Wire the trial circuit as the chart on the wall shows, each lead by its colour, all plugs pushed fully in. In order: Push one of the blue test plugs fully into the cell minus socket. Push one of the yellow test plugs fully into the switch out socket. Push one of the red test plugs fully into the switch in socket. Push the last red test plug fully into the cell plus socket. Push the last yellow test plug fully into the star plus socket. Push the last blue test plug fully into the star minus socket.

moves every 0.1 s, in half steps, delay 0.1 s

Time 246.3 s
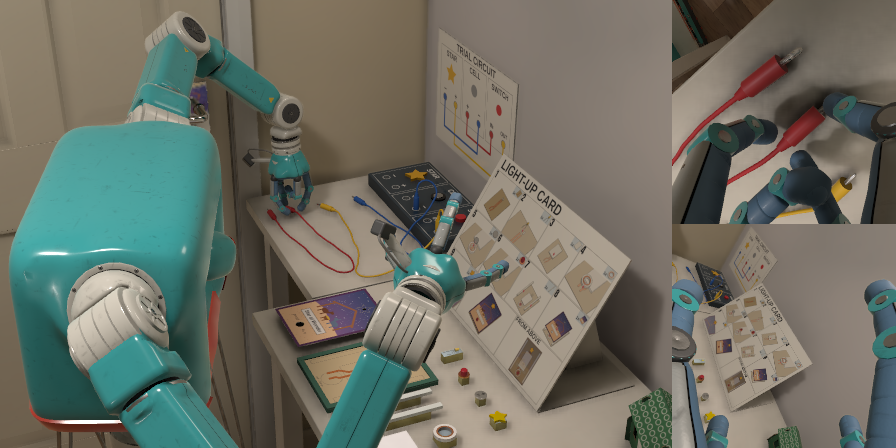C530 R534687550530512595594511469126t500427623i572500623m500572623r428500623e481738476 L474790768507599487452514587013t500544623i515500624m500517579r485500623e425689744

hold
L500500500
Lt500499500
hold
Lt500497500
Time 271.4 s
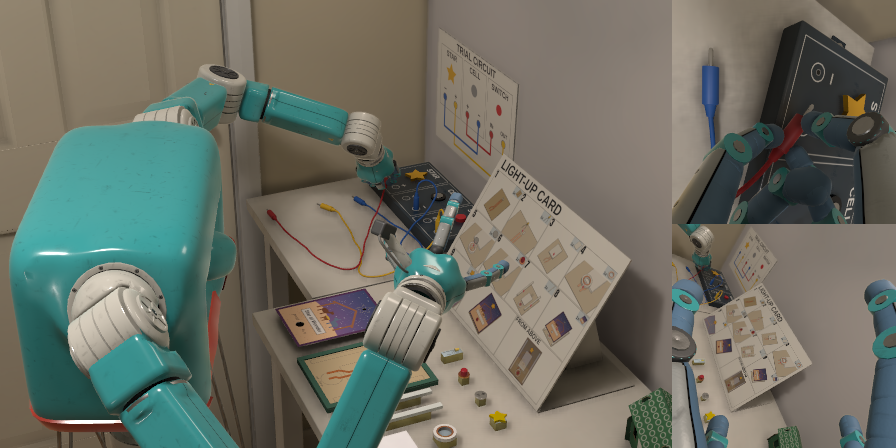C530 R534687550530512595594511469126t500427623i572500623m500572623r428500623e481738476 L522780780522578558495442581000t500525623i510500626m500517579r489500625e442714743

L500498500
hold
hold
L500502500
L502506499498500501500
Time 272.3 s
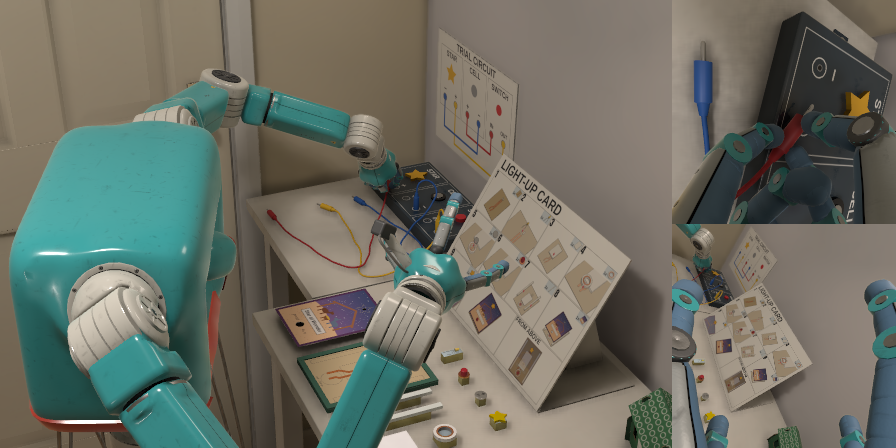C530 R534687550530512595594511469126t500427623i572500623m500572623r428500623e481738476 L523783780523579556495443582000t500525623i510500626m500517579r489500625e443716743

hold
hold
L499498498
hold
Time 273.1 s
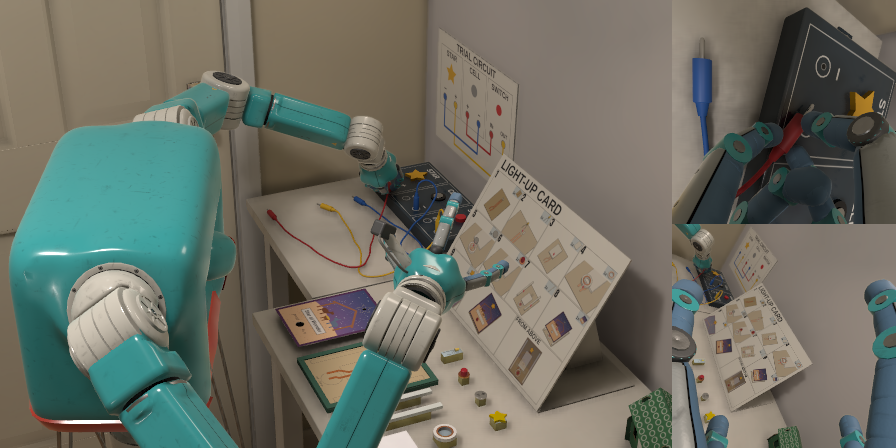C530 R534687550530512595594511469126t500427623i572500623m500572623r428500623e481738476 L523784780523580556495443582000t500525623i510500626m500517579r489500625e443717743

Li498500499r502500499
Li497500498r503500498
hold
hold
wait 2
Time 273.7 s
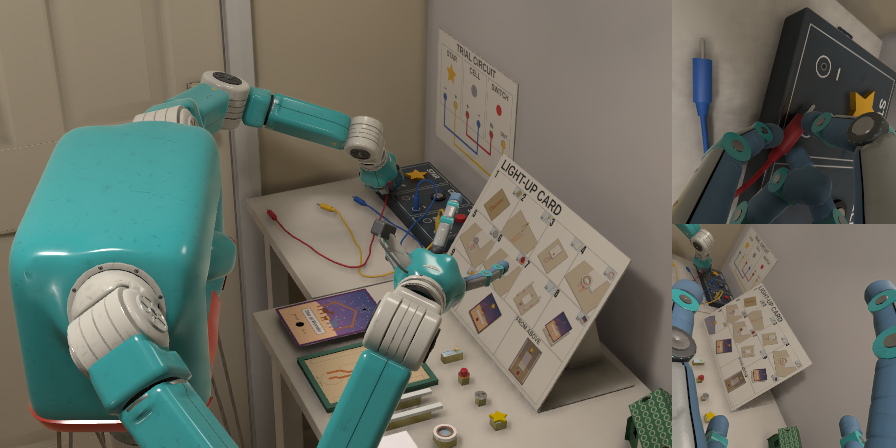C530 R534687550530512595594511469126t500427623i572500623m500572623r428500623e481738476 L523784780523580556495443582000t500525623i510500625m500517579r489500625e443717743

Li506500500r494500500
Li509500500r491500500
Li509500500
Li504500500r497500500
Li500500499r501500499
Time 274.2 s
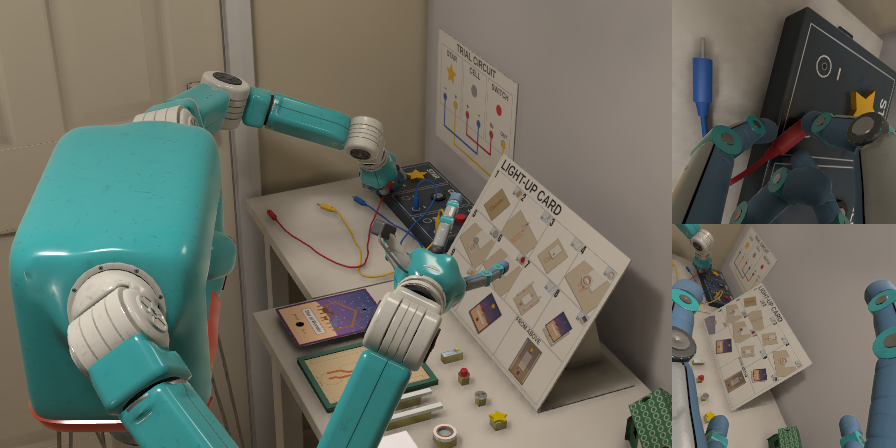C530 R534687550530512595594511469126t500427623i572500623m500572623r428500623e481738476 L523784780523580556495443582000t500525623i518500625m500517579r482500624e443717742

hold
Li499500498
hold
hold
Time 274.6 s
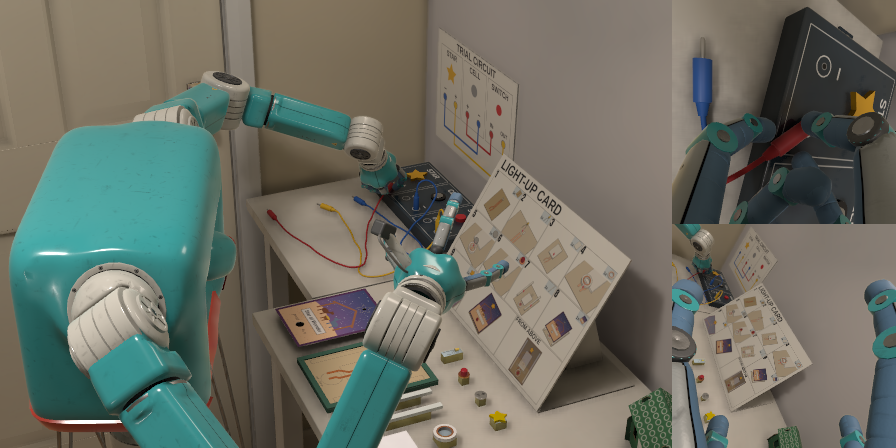C530 R534687550530512595594511469126t500427623i572500623m500572623r428500623e481738476 L523784780523580556495443582000t500525623i517500623m500517579r483500624e443717743

L496500497502510499500
L495500496504522498500
L493500495504532500500
L493500495506536499500
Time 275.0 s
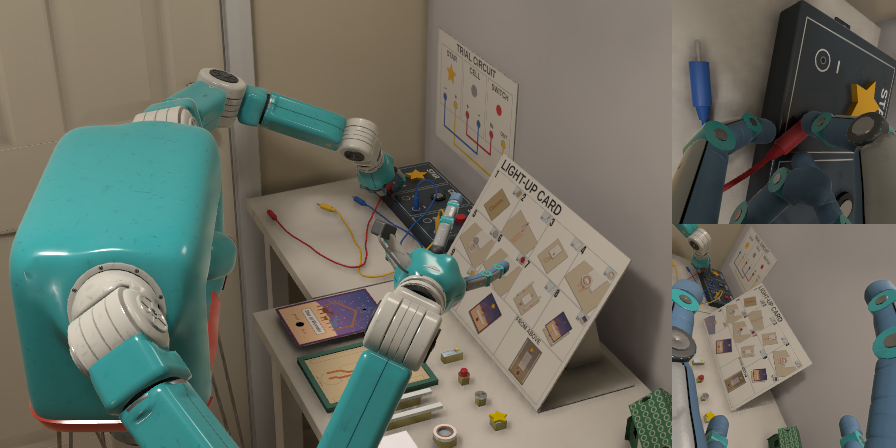C530 R534687550530512595594511469126t500427623i572500623m500572623r428500623e481738476 L522784779531578554507442581000t500525623i517500623m500517579r483500623e440715743

L493502495506532499500
L493502495504526498500
L495500496502516499500
hold
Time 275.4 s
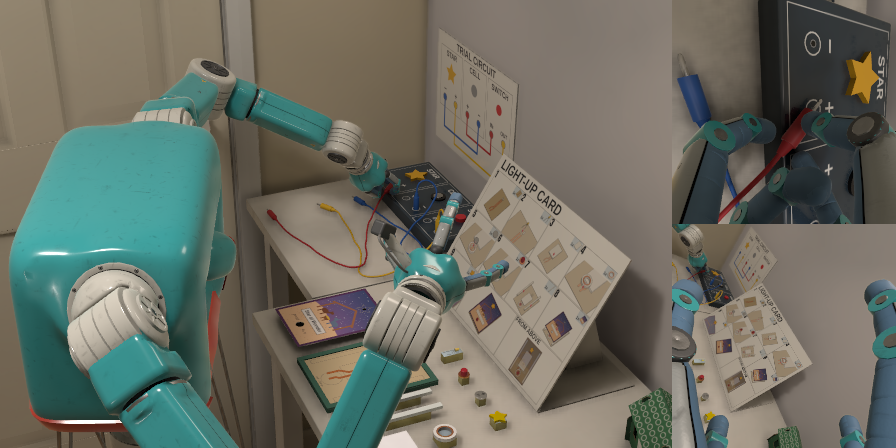C530 R534687550530512595594511469126t500427623i572500623m500572623r428500623e481738476 L522785778541577550521439576000t500525623i517500623m500517579r483500623e436711744

hold
hold
Li492500500r508500500
hold
hold
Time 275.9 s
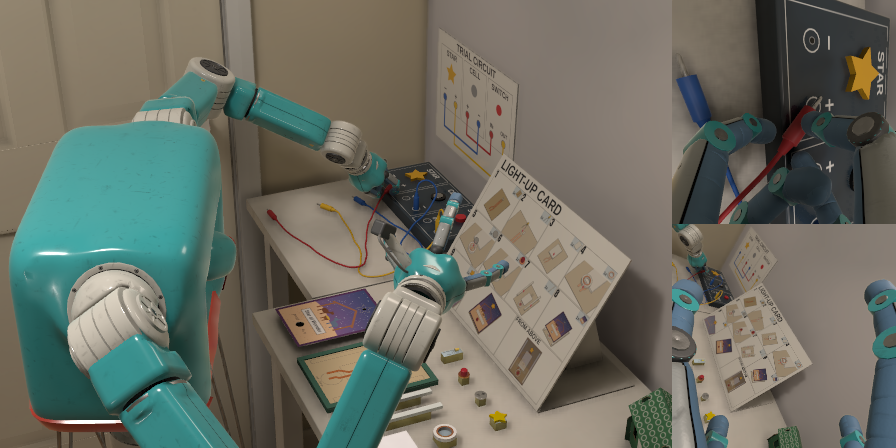C530 R534687550530512595594511469126t500427623i572500623m500572623r428500623e481738476 L522785778541576550522439576000t500525623i514500623m500517579r486500624e436711744

L498498501r506500499
Li498500500r508500498
Lr509500497
Li498500500r509500496
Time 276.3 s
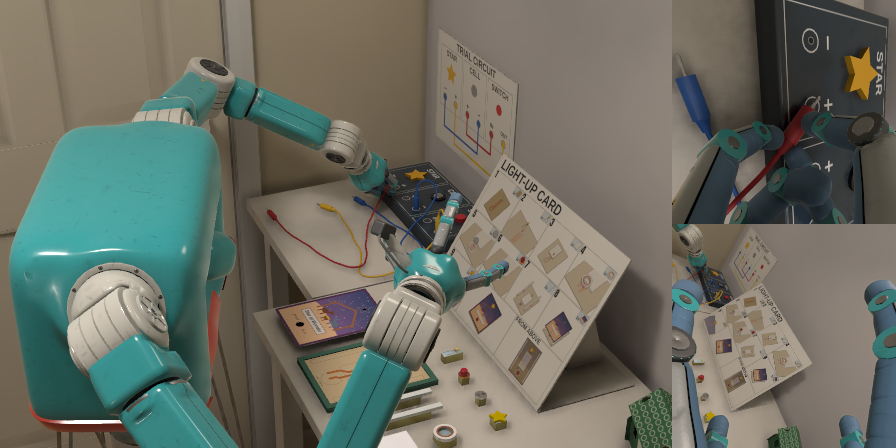C530 R534687550530512595594511469126t500427623i572500623m500572623r428500623e481738476 L522785778541576550522439576000t500525623i510500624m500517579r491500624e436711744

Li496500499r508500495
Li493500497r505500496
Li491500495r501500497
Li488500494r499500498
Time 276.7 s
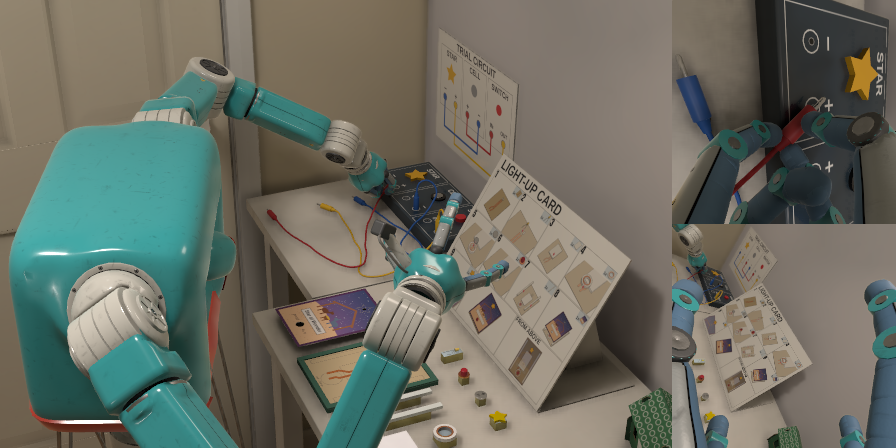C530 R534687550530512595594511469126t500427623i572500623m500572623r428500623e481738476 L522785778541576550522439576000t500525623i511500625m500517579r494500622e436711744

Li487500492r498500499
Lr499500500
Lr502500501
Li496500498r507500500
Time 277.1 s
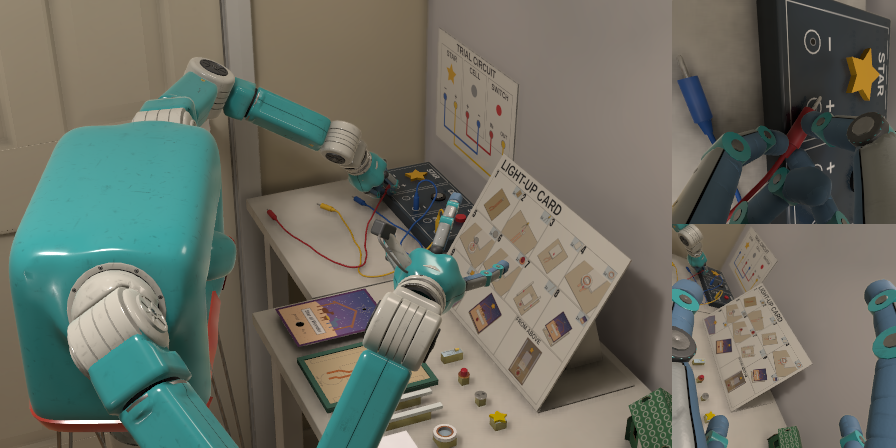C530 R534687550530512595594511469126t500427623i572500623m500572623r428500623e481738476 L521785778541577550522439576000t500525623i504500620m500517579r487500623e436711744

hold
hold
hold
Li508500504r506500496
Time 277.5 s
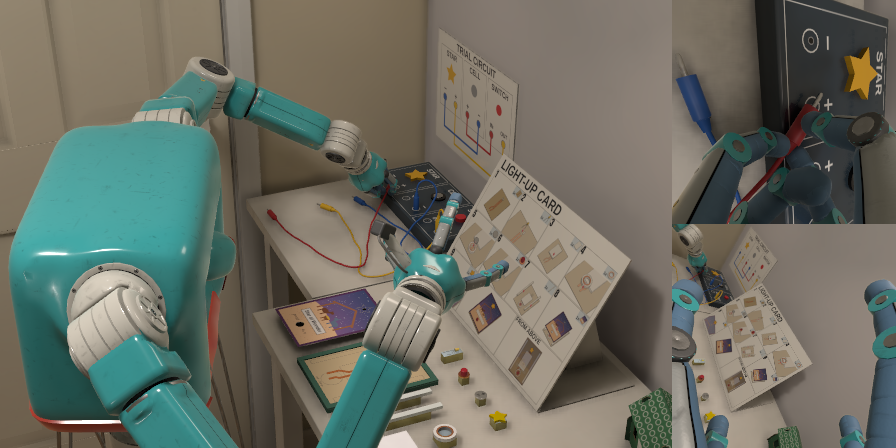C530 R534687550530512595594511469126t500427623i572500623m500572623r428500623e481738476 L522785778541576550522439576000t500525623i504500621m500517579r488500625e436711745

Li512500506
L498498501i514500506
L500494500i508500503r505500496
L500490500i497500499r502500499
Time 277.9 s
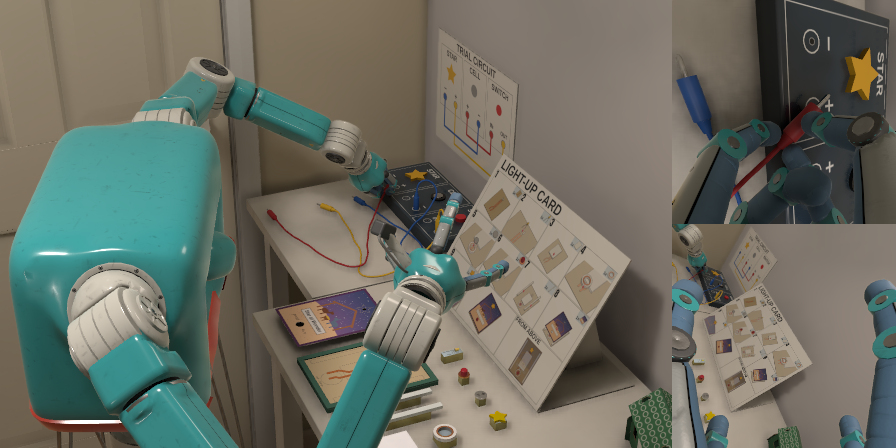C530 R534687550530512595594511469126t500427623i572500623m500572623r428500623e481738476 L522785778541577550522439576000t500525623i516500627m500517579r494500622e436711745

L500488500i492500497r499500501
Li492500497r497500503
Lr497500502
L498496501
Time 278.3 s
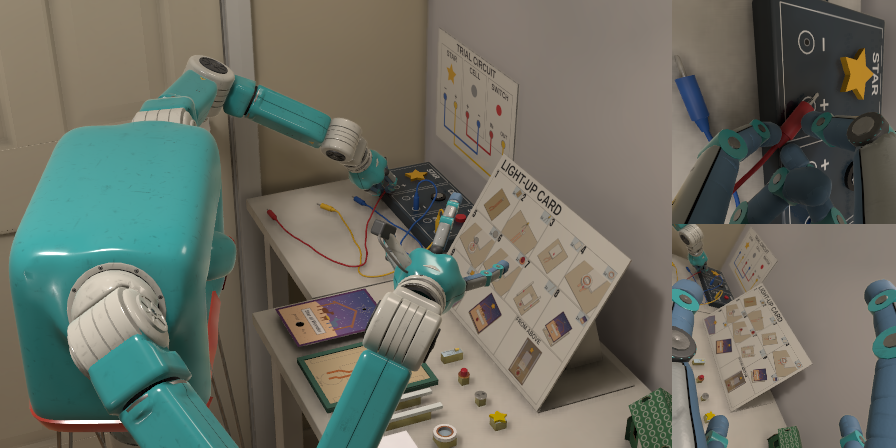C530 R534687550530512595594511469126t500427623i572500623m500572623r428500623e481738476 L522784778541577550522439576000t500525623i510500624m500517579r493500623e435710745

Li499500499
Li499500499
hold
hold
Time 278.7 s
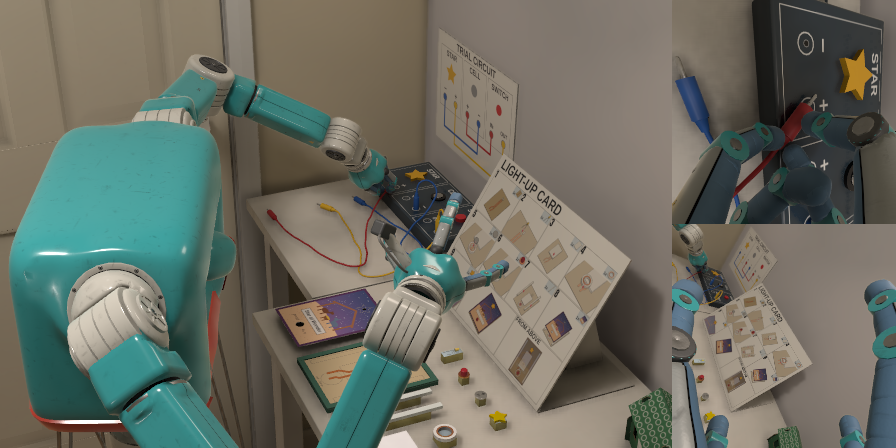C530 R534687550530512595594511469126t500427623i572500623m500572623r428500623e481738476 L522783778541577550522439576000t500525623i508500623m500517579r492500623e435710745

hold
hold
Li505500500r495500500
hold
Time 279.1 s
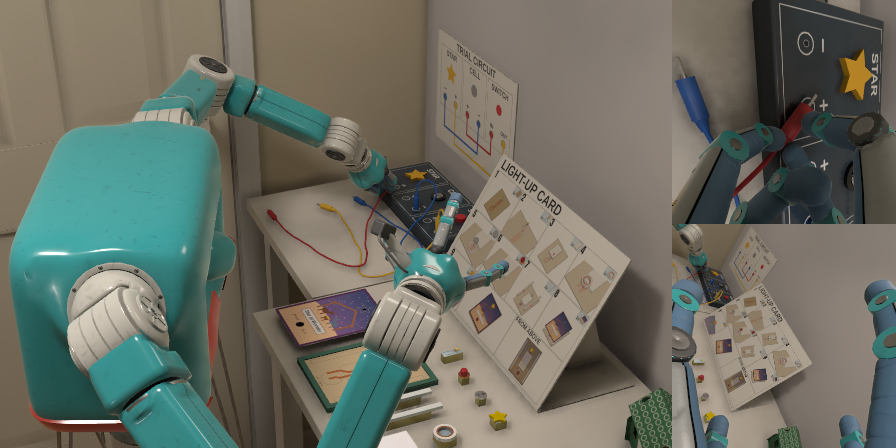C530 R534687550530512595594511469126t500427623i572500623m500572623r428500623e481738476 L522783778541576550522439576000t500525623i508500623m500517579r492500623e435710745

hold
hold
hold
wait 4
L501500506498504501500
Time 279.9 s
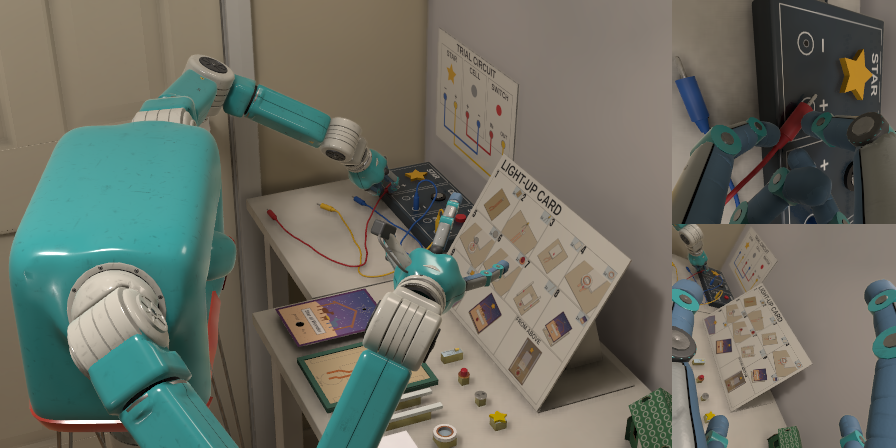C530 R534687550530512595594511469126t500427623i572500623m500572623r428500623e481738476 L522783778541576550522439576000t500525623i513500623m500517579r487500623e435710745

L502500512494506501500
L499498512494506501500
L498498508496504502500
L494500506
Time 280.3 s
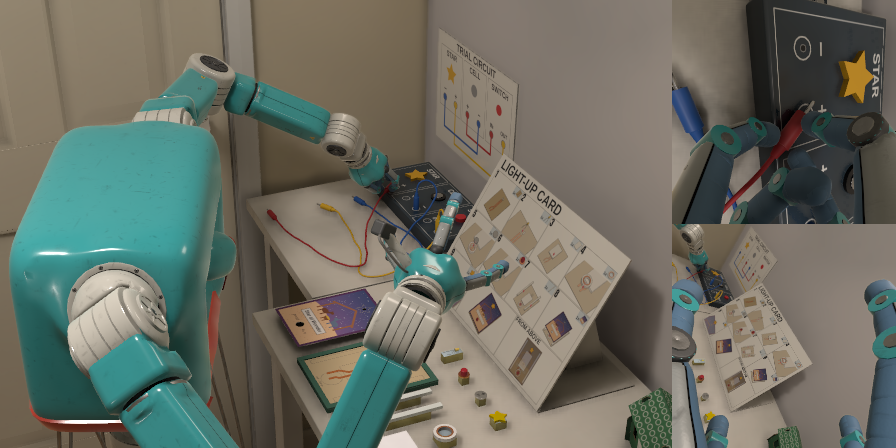C530 R534687550530512595594511469126t500427623i572500623m500572623r428500623e481738476 L522784780542579545526442577000t500525623i513500623m500517579r487500623e436709745

L493498504499502498500
L492500502496500488500
L492502498493500479500
L493502495492500473500
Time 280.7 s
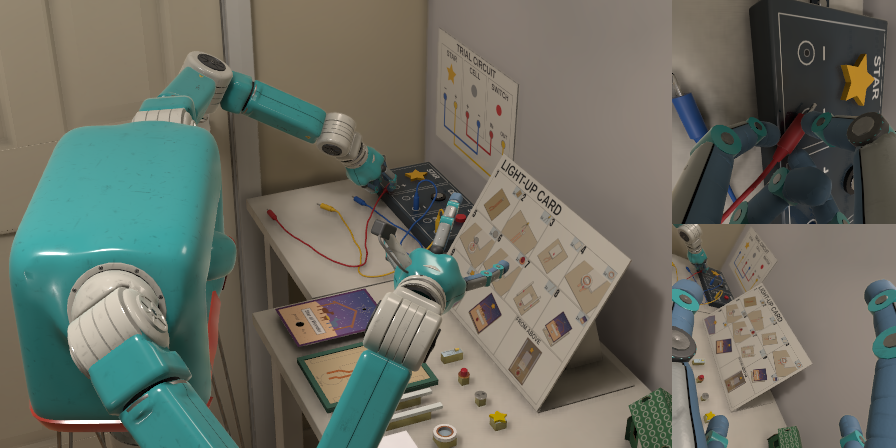C530 R534687550530512595594511469126t500427623i572500623m500572623r428500623e481738476 L521784780548576543521442579000t500525623i513500623m500517579r486500623e433709745

L493502495491498471500
L496502497492498481500
L497500499496500493500
L500496500
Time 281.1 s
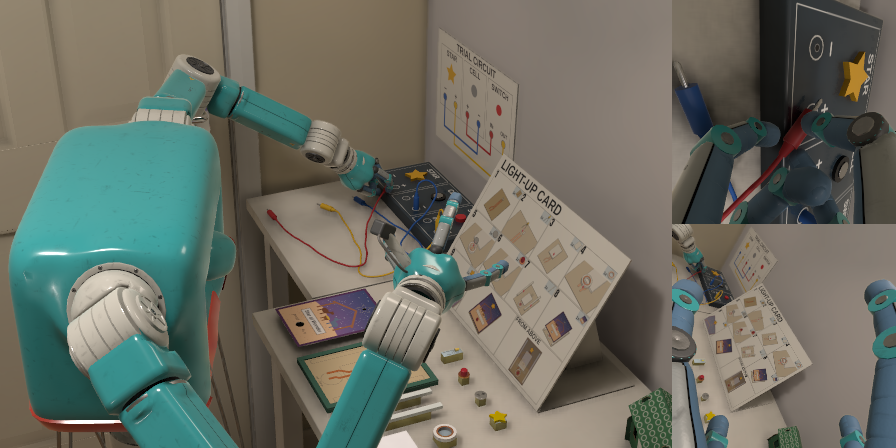C530 R534687550530512595594511469126t500427623i572500623m500572623r428500623e481738476 L520785780558571539513444582000t500525623i513500623m500517579r486500623e429710745

hold
hold
hold
L500498500
L500500500
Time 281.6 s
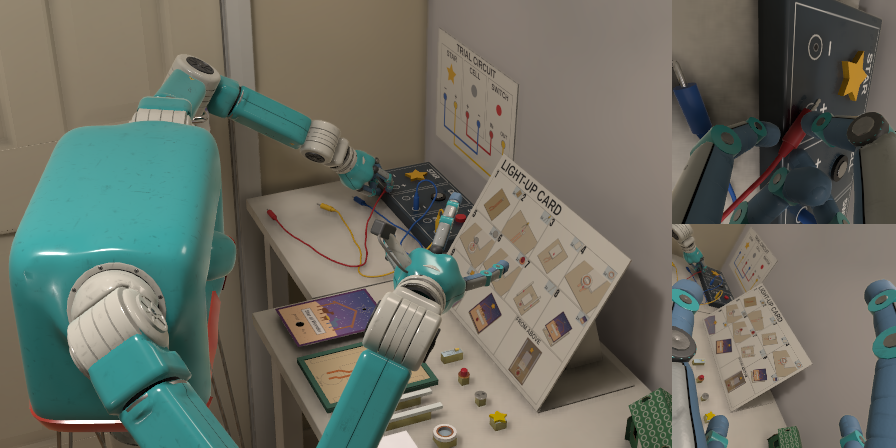C530 R534687550530512595594511469126t500427623i572500623m500572623r428500623e481738476 L520785780558571539513444582000t500525623i513500623m500517579r486500623e429710745

hold
hold
hold
hold
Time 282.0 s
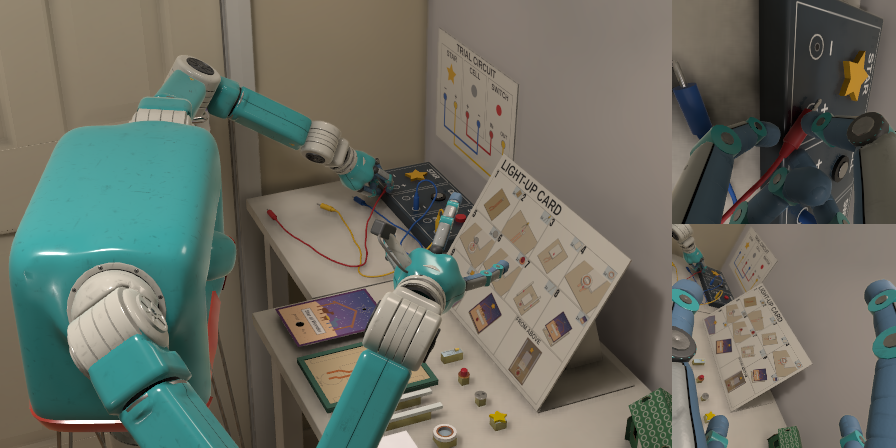C530 R534687550530512595594511469126t500427623i572500623m500572623r428500623e481738476 L520785780558571539513444582000t500525623i513500623m500517579r486500623e429710745

Li495500500r505500500
hold
Lr505500500
Lr507500499
Lr508500498
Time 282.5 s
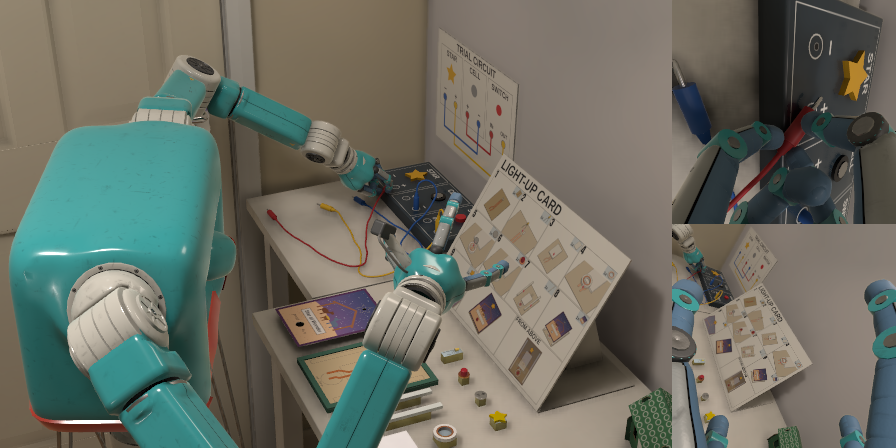C530 R534687550530512595594511469126t500427623i572500623m500572623r428500623e481738476 L520785780558571539513444582000t500525623i509500623m500517579r490500624e429710745

Lr508500497
Li497500499r508500496
Li495500498r505500496
Li493500496r502500497
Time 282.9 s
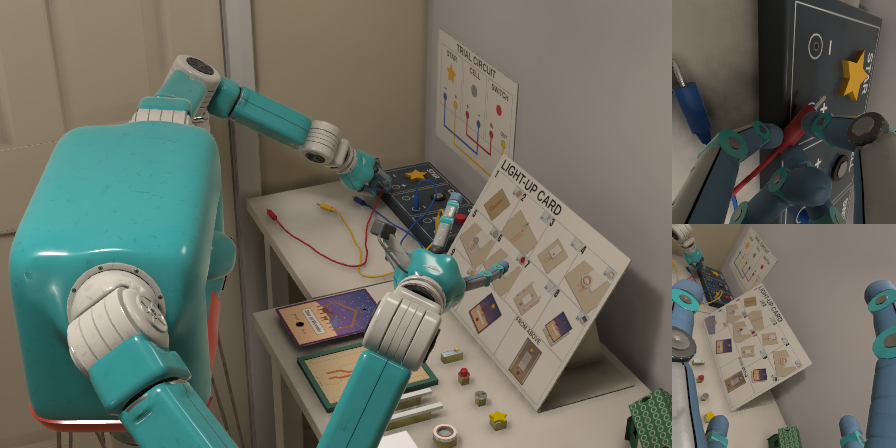C530 R534687550530512595594511469126t500427623i572500623m500572623r428500623e481738476 L520785780558571540513444582000t500525623i511500624m500517579r493500623e429710745

Li491500495r498500498
Li489500494r498500498
hold
hold
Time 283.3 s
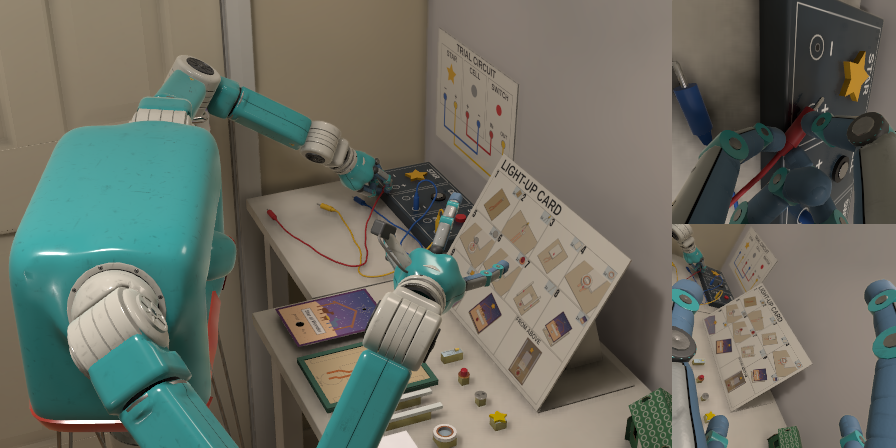C530 R534687550530512595594511469126t500427623i572500623m500572623r428500623e481738476 L520785780558571540513444582000t500525623i506500622m500517579r489500623e429710745

hold
hold
Li508500500r497500500
Lr496500500
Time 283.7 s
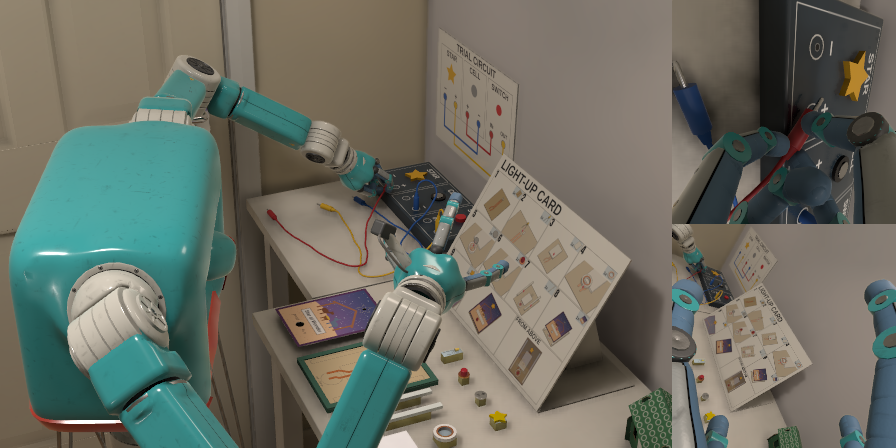C530 R534687550530512595594511469126t500427623i572500623m500572623r428500623e481738476 L520785780558571539513444582000t500525623i504500621m500517579r487500623e429710745

Li508500500r495500500
Li509500502r499500500
Li505500502
Li502500502
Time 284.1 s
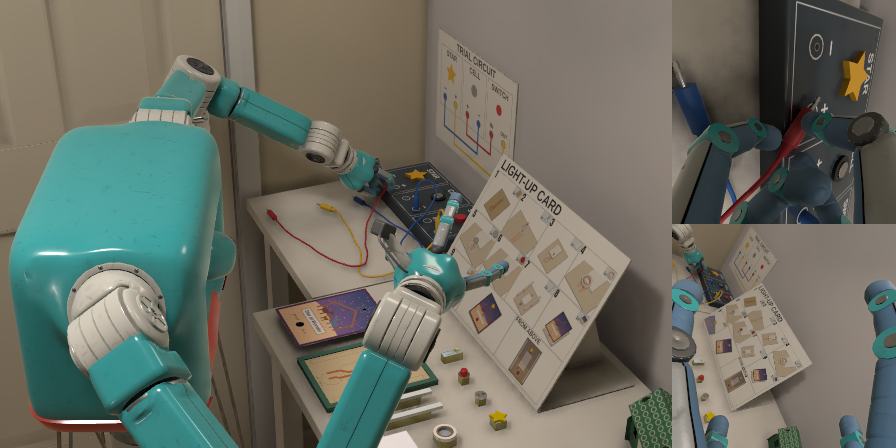C530 R534687550530512595594511469126t500427623i572500623m500572623r428500623e481738476 L520785780558571539513444582000t500525623i514500621m500517579r483500623e429710745

Lr501500501
hold
Lr501500500
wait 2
L501498497503496501500e504500500
L503496496504492503500e506504499
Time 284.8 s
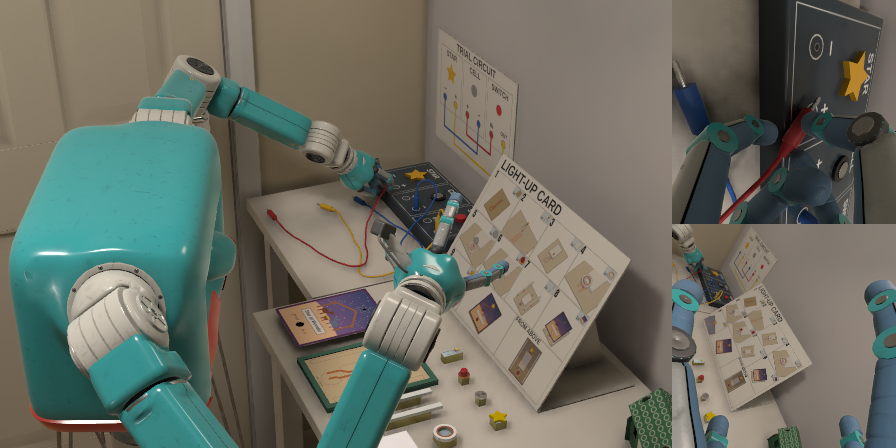C530 R534687550530512595594511469126t500427623i572500623m500572623r428500623e481738476 L520785780558571541513443581000t500525623i515500623m500517579r485500623e429710745

hold
L499496498500498500500
hold
hold
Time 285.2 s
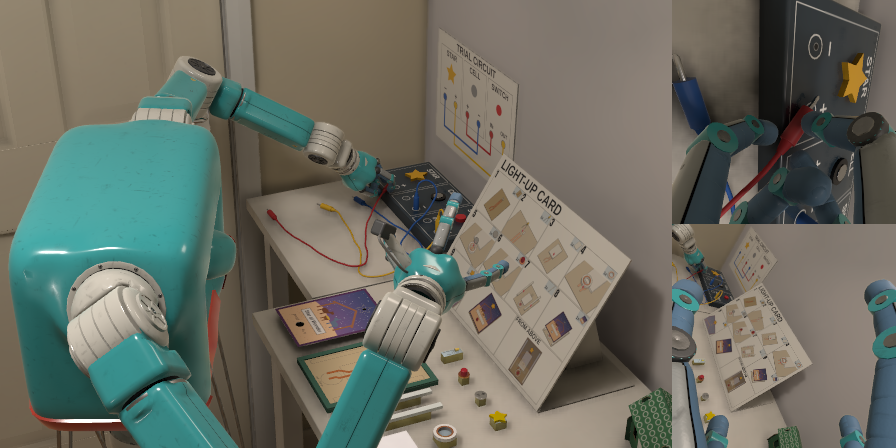C530 R534687550530512595594511469126t500427623i572500623m500572623r428500623e480738476 L521785779556571543511443581000t500525623i515500623m500517579r485500623e429711745

L500498500
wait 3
Li493500500r507500500
hold
hold
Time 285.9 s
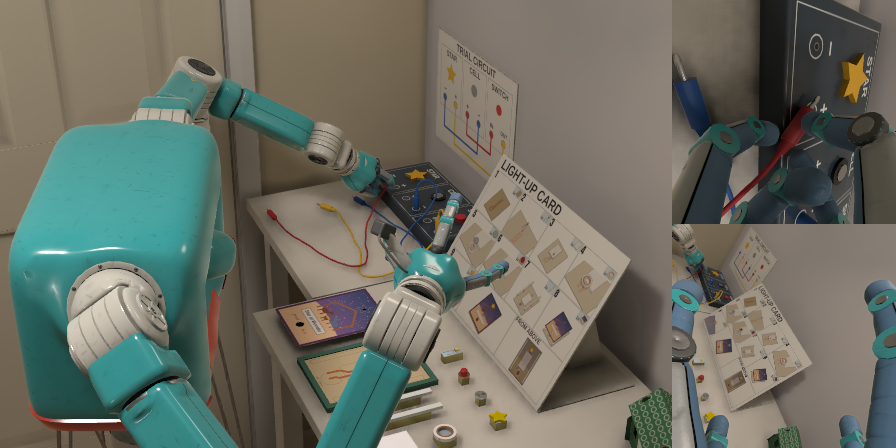C530 R534687550530512595594511469126t500427623i572500623m500572623r428500623e480738476 L521785779556571543511443581000t500525623i511500623m500517579r489500623e429711745

hold
hold
Li497500500r503500500
Li497500499r504500499
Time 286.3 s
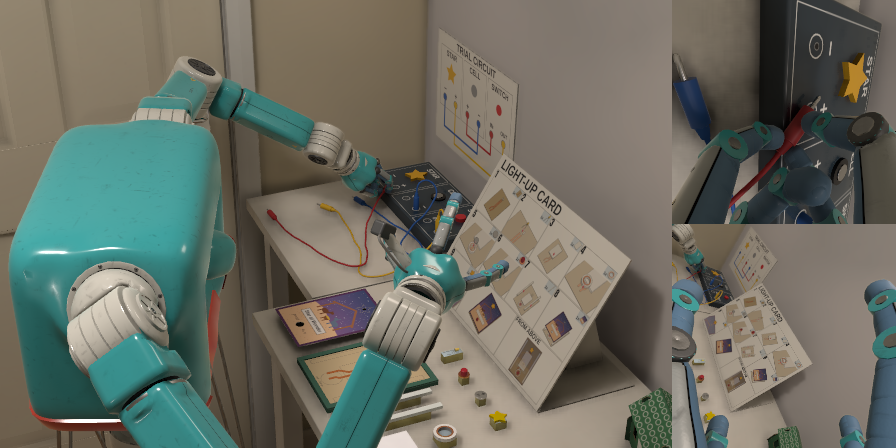C530 R534687550530512595594511469126t500427623i572500623m500572623r428500623e480738476 L521785779556571543511443581000t500525623i509500624m500517579r491500624e429711745

Li496500499r505500499
Li496500498r505500498
Li495500497r506500497
Li495500496r506500496
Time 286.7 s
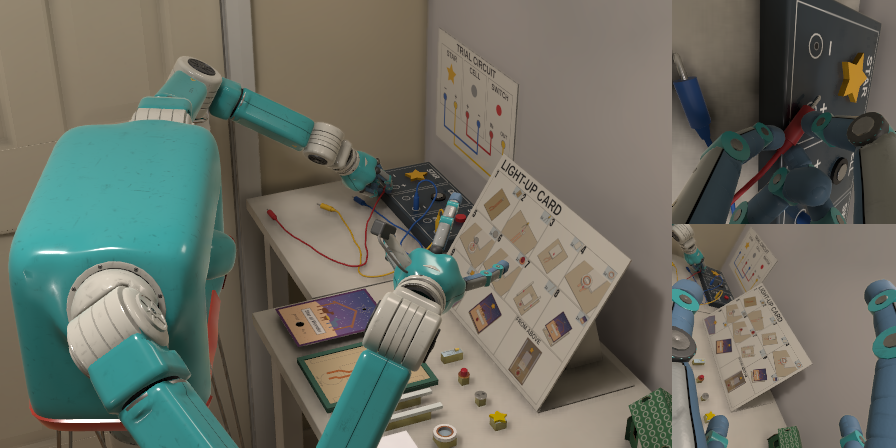C530 R534687550530512595594511469126t500427623i572500623m500572623r428500623e480738476 L521785779556571543511443581000t500525623i509500624m500517579r491500624e429711745

hold
hold
L499494498
L497490499
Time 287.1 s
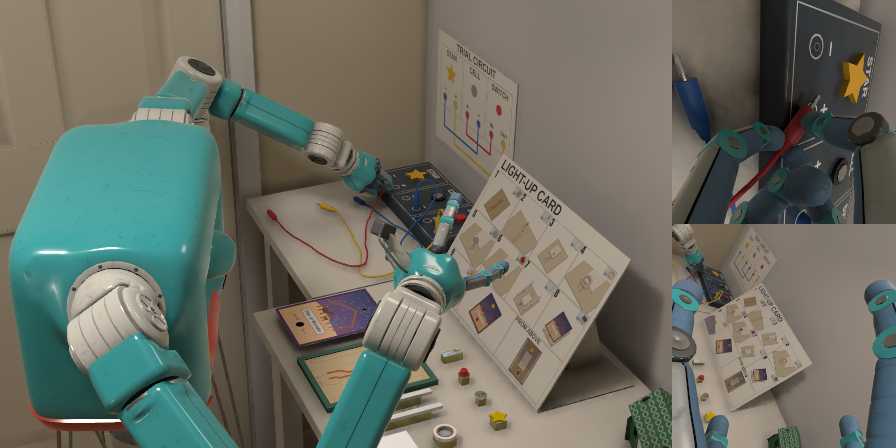C530 R534687550530512595594511469126t500427623i572500623m500572623r428500623e480738476 L521785779556571543511443581000t500525623i509500623m500517579r492500623e429711745

L495484498
L495480498
L497482499
L497488499
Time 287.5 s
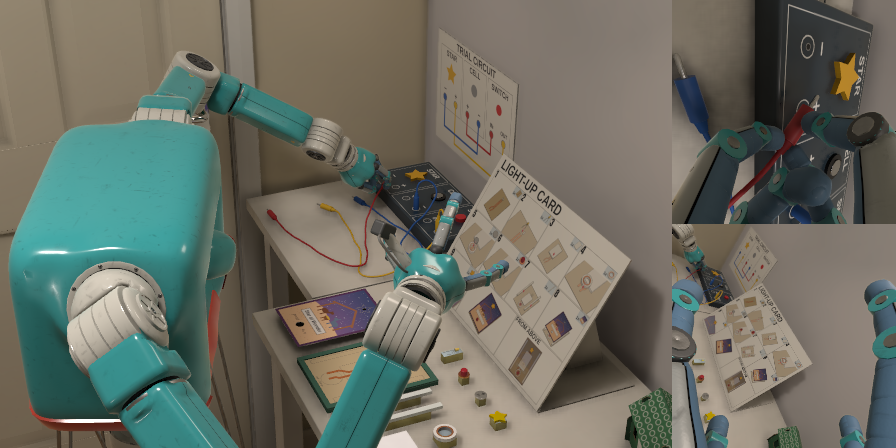C530 R534687550530512595594511469126t500427623i572500623m500572623r428500623e480738476 L520782779556571543511443581000t500525623i509500623m500517579r492500623e428708745

L497492499
hold
hold
hold
Li496500501r502500500
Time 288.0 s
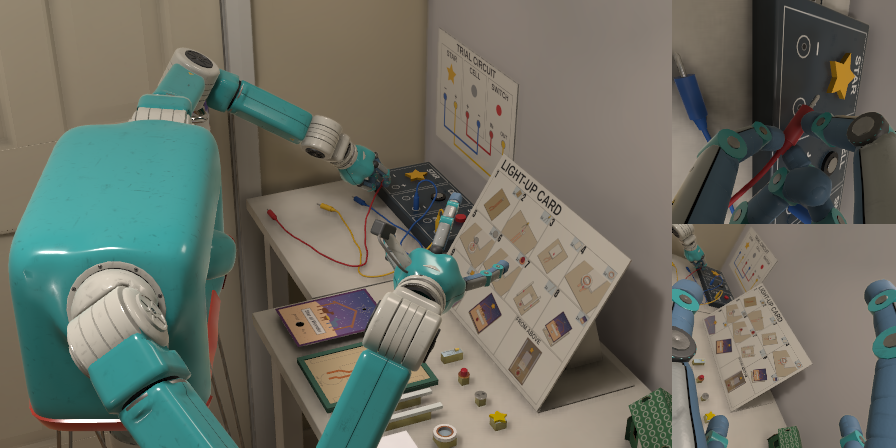C530 R534687550530512595594511469126t500427623i572500623m500572623r428500623e480738476 L520781779556571543511443581000t500525623i509500623m500517579r492500623e428707745

Li492500499r503500500
Li492500499r505500500
Li490500497r508500498
Li490500495r510500496
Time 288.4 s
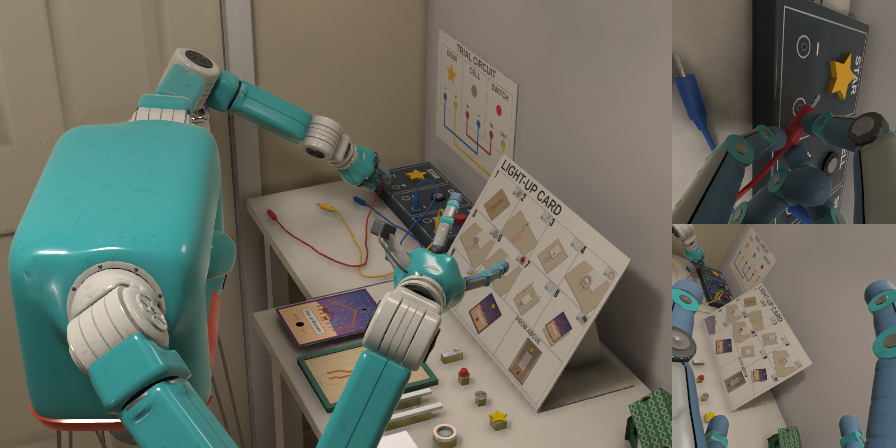C530 R534687550530512595594511469126t500427623i572500623m500572623r428500623e480738476 L520781779556571543511443581000t500525623i507500625m500517579r491500626e428707745

Li492500495r512500493
hold
hold
hold
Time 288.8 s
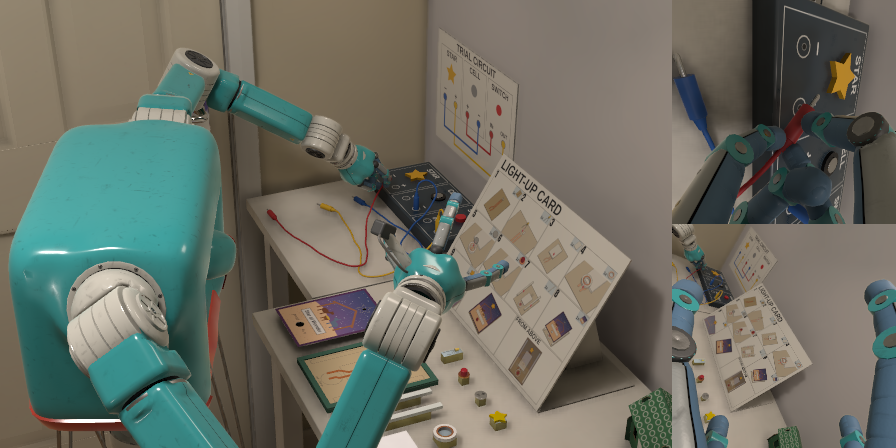C530 R534687550530512595594511469126t500427623i572500623m500572623r428500623e480738476 L520781779556571543511443581000t500525623i508500625m500517579r493500624e428707745

L491490496497500504500
L483480489492502507500
L473468480487502509500
L466460471482500512500
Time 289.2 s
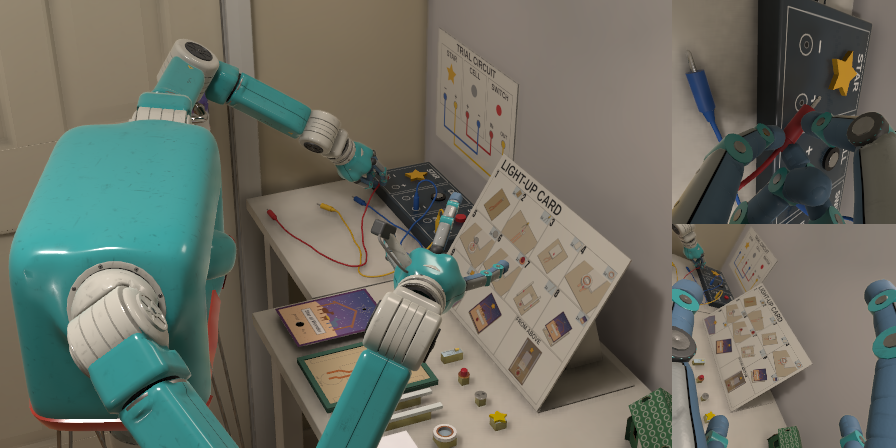C530 R534687550530512595594511469126t500427623i572500623m500572623r428500623e480738476 L517778776553575538514448584000t500525623i509500625m500517579r493500624e428699745

L464454463475498513500
L466454459472494511500
L474460457468488508500
L481470456466482505500
